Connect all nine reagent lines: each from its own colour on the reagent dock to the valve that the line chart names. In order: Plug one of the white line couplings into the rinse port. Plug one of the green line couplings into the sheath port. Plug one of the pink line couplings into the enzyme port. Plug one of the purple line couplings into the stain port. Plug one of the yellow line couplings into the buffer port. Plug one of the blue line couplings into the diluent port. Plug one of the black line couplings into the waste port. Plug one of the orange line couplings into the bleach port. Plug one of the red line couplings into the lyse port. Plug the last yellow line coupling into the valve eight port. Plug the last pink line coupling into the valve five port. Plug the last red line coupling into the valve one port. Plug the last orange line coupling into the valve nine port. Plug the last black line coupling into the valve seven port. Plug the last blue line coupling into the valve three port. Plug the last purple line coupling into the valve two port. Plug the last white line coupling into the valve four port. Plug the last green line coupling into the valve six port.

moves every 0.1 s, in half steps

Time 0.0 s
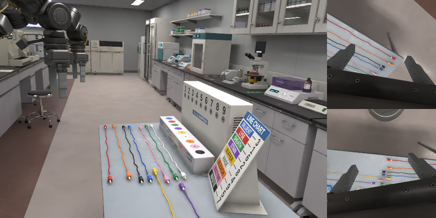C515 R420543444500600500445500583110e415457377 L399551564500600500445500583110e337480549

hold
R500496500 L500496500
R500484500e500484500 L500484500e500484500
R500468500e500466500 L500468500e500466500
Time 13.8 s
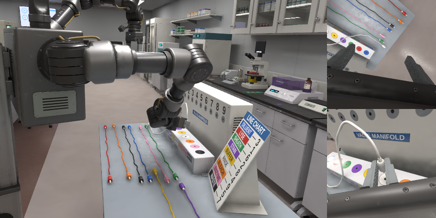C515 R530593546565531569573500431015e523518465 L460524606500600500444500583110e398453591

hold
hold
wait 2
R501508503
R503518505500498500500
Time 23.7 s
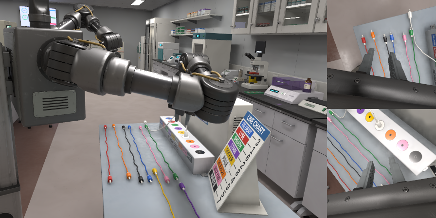C515 R521581509502584554593519467032e532533415 L437575607506593537597503475032e393475609

R497498491484492499500e508452521 L501516509505536510500
R497498491482492498500e506452527 L501516509507536511500
R499500489482490498500e505450525 L501516509507536511500
R499500491484490499500e504450527 L501516509507536511500
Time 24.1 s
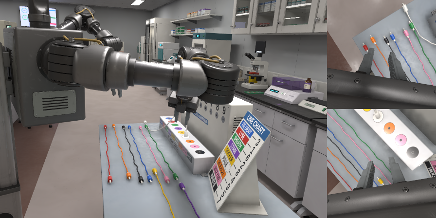C515 R520581507500591542595514471032e533523420 L438578609509592539586512451032e393477610

R499498491484490499500e500452525 L501516509507536511500e495528515
R497498491484492499500e500452527 L502516507504536512500e492536518
R499500491484492499500e497456528 L506518508504536512500
R499498489482492498500e497456528 L508518509506536513500
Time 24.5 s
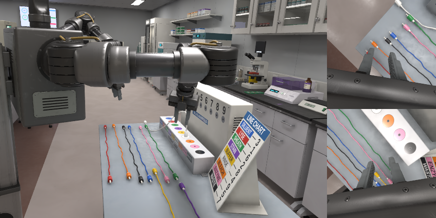C515 R520581506498595531597510476032e533513425 L438582611512591540568522430032e392483613

R500498487482492498500e494452532 L512518508506534515500
R499500489484492499500e492452531 L515518507505534516500
R499500489484492499500e491462533 L515518505505534518500
R501498490482494498500e491466535 L516518507505532518500
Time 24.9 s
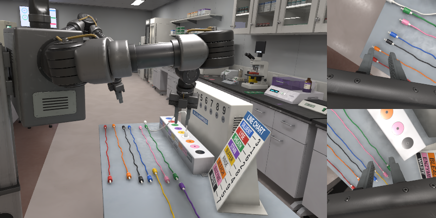C515 R520580503498598519598506481032e532504432 L441586613511591541545532417032e396486613

R499500489482494498500e490472537 L516518507506532519500
R501500490482494498500e488470536 L516520507506534519500
R501500490483494501500e486470535 L519518506505534518500
R499500489483492501500e486476535 L517518506505532518500e513530506
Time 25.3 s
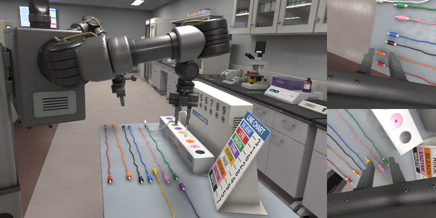C515 R520581501498600505599503485032e530497439 L445590614508590542518540410032e402488612

R497502489484492499500e488480536 L517518506505534518500e513534506
R497504489482492498500e486482535 L514520509505534518500e516522501
R496510486482492498500e486484535 L516518509505532516500
R497514484484492499500e486490535 L517518506505532516500
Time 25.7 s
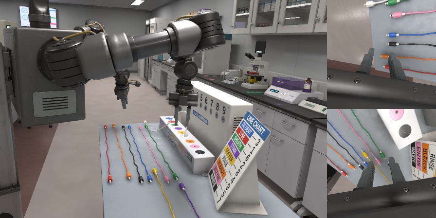C515 R519582498499600492600501491032e527493447 L448594616506590543490544411032e405494612

R497518484484492499500e484486535 L520518504505534518500
R495520484483492501500e481482538 L522518505505534518500
R491524482483490501500e481486538 L523520507502532520500e523524495
R489526484485490499500e482490536 L527522507502532520500e522532497
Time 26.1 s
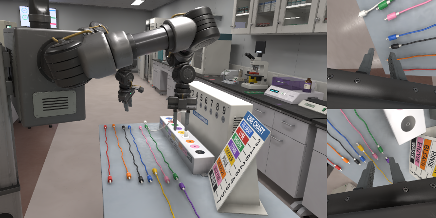C515 R518586495500598480600500497032e523491455 L453598617504589545462543418032e411497610

R487528481485490499500e482492536 L530522506499532521500e526528492
R488528479485490499500e484500535 L535522503499532521500
R484530478487488500500 L537522502499532521500
R480530477487486500500 L537522504499532523500
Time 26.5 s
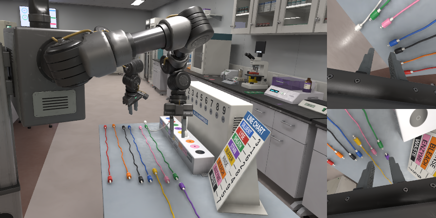C515 R515592491502595470600500505032e520491462 L460604618501590544438535430032e418502607

R478528476487486500500 L537522504499532523500e534524480
R476528477488486498500 L537522504498532520500e531534483
R475528479490486499500 L534522505498532520500
R475526479492486499500 L534522505499532521500
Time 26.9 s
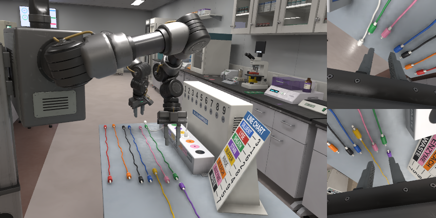C515 R511598486506593463599500515032e519495467 L467608619497590543421523444032e425508602

R477524480492488499500 L537522504499532523500e540530469
R480520483494490498500 L537520502499530521500e535536471
R487512489496494499500 L523514501499520515500e521524482
hold
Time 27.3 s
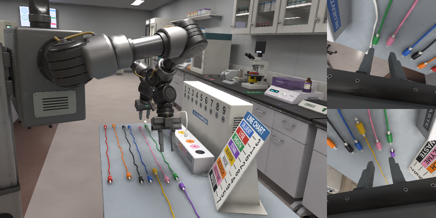C515 R507603483510591459597500523032e517499471 L475612620492590543407509463032e433514596

R498500499 L501498503500502500500
hold
hold
R497506497498496499500 L511508499500510506500
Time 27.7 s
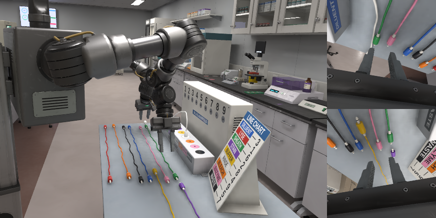C515 R506603482510590458597500523032e517499471 L475613620492590543407508465032e433514596

R492510493 L522514503500520513500
R492508493497496501500 L520514502500518513500
R496504494497496501500 L512508502499510508500
R497502497498498499500 L506502500
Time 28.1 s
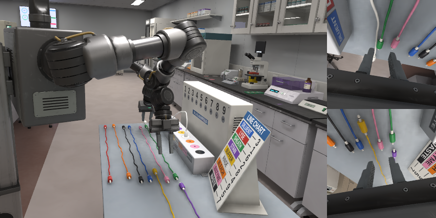C515 R505605481511590457596501526032e517500472 L479615621490589544403500476032e437517591

L503500499500502500500
hold
hold
L499504504496500499490
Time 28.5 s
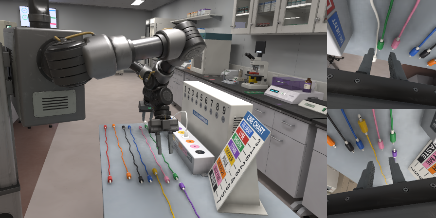C515 R505605481512589457596500526032e517500472 L479615620490589544403500477032e438517591

L499510508492500499500
L499520515486498498500
L498528520480498496500
L496532520483498494500
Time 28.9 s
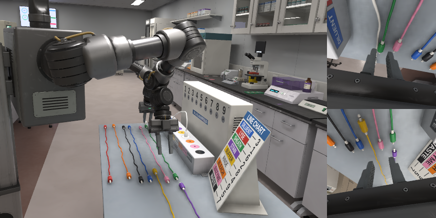C515 R505605481512589457596500526032e517500472 L479618623491592537403500476022e435520594

L497532516489498496500
L498530512
L498526508
L499518504
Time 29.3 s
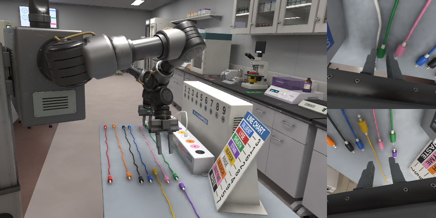C515 R505605481512589457596500526032e517500472 L478626626492595530403500475022e434525594

L499512502
hold
L499500502
L500500500500500500478
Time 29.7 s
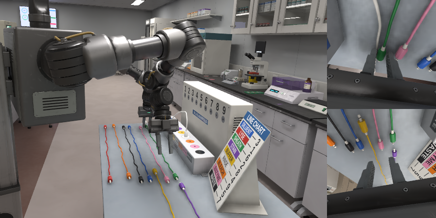C515 R505605481512589457596500526032e517500472 L478627627492595530403500475022e434527594

hold
hold
hold
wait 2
L501490498
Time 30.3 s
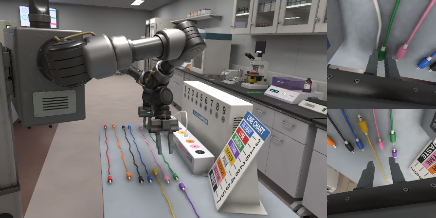C515 R505605481512589457596500526032e517500472 L478627626492595530403500475015e434527594

L502478494
L501460490499498497500
L501448484495496496500
L501440477490492491500
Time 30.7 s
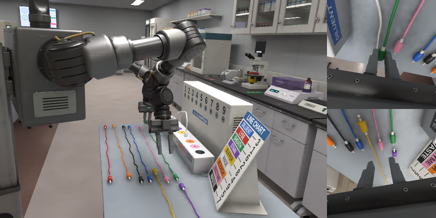C515 R505605481511589457596500526032e517500472 L479618624494596528404501473015e433520596

L501440471486488485500
L499444470483486480500
L500450468478482476500
L500452468476480475500
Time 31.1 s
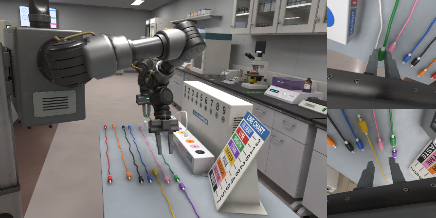C515 R505605481511589457596500526032e517500472 L479607617507599515409512461015e422511605

L500450468476480475500
L500450466477482474500
L502450467477482474500
L502450469478480476500
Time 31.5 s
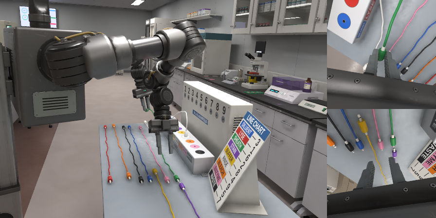C515 R505605481511589457596500526032e517500472 L479596610524597501418521446015e407507614

L502450469478480476500
L502450469477482474500
L502452469477482474500
L507460471477480474500
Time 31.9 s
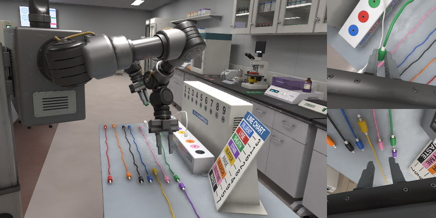C515 R505605481511589457596500526032e517500472 L480585604543590491432525432015e393508619

L517468474477480474500
L528482478477482474500
L538496479479482474500
L546506481479482474500
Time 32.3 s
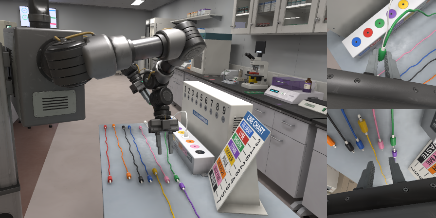C515 R505605481512589457596500526032e517500472 L486583599560578484447525419015e385514622

L547508484477480474500
L547508486477480474500
L547508484479480474500
L547508484479480474500e501548496
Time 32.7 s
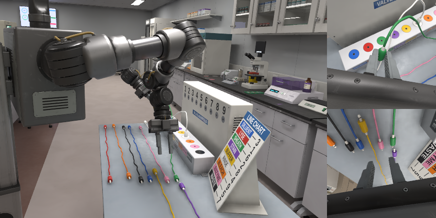C515 R505605481512589457596500526032e517500472 L497584596576563483464518409015e384524622

L549508485478480472500e506550494
L547510486480482472500e509556490
L547510486479482474500
L546510488479482474500
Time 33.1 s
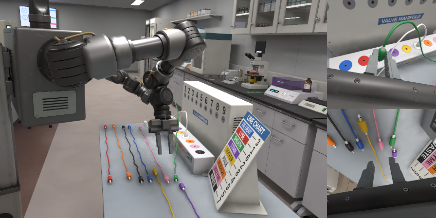C515 R505605481512589457596500526032e517500472 L507586593588544485480508402015e386535620

L544514487480482477500
L539524490485486480500
L539532492490490486500
L533542494494494492500
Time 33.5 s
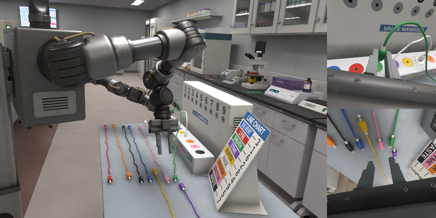C515 R505605481512589457596500526032e517500472 L516592591594532490489500401015e391548615

L527542496
L520534498
L511522497
L505510497
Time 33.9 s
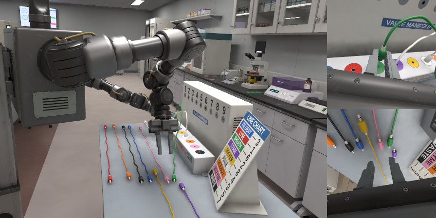C515 R505605481512589457596500526032e517500472 L519598591595531490490500401015e396553611

hold
hold
hold
L497508501
L497518501
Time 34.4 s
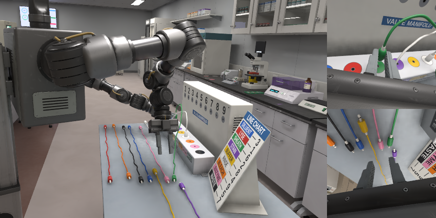C515 R505605481512589457596500526032e517500472 L519600591595531490490500401015e396554611

L498528499
L500530500500498500500
L500530500499498502500
L498528499
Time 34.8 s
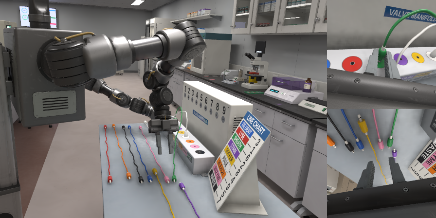C515 R505605481512589457596500526032e517500472 L519605591595531491491500400015e397557609

L498532499500500506500
L498540499501500511500
L498542499502500513500
L498548499502500513500
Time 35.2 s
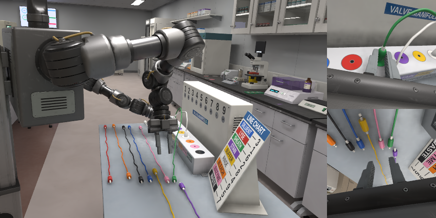C515 R504604481512589457596500526032e517500472 L519606590595531492491500400015e398558608

hold
hold
L497546501499502515500
hold
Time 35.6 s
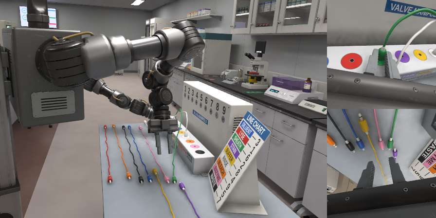C515 R504605481512589457596500526032e517501472 L519607590594532491490500400015e398559608

hold
hold
hold
L498528499499500508500
L498518499500500506500
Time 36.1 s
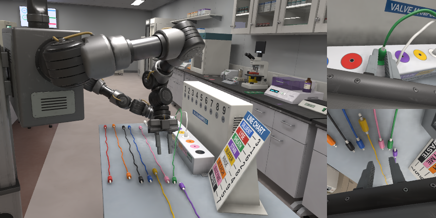C515 R504604481512589457596500526032e517500472 L519607590594532491491500400015e398559608

L500510500499500504500
L500502500499500502500
R500500500 L500498500500500500500
L500494500
